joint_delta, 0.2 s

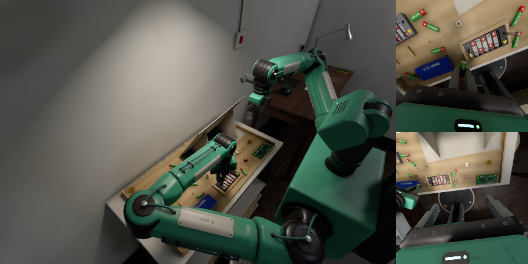R joints 129 44 -91 121 -52 98 -101, 394 -160 345, 0 0 -100, 0 -100 0, 110. L joints 100 32 -93 128 98 -87 57, 406 77 134, 0 1 -100, -62 -79 -1, 13. Torso joints 524. Camera 137 567 882, 47 -59 -65, -79 -62 -1

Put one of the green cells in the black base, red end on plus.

L492403482445481526718496
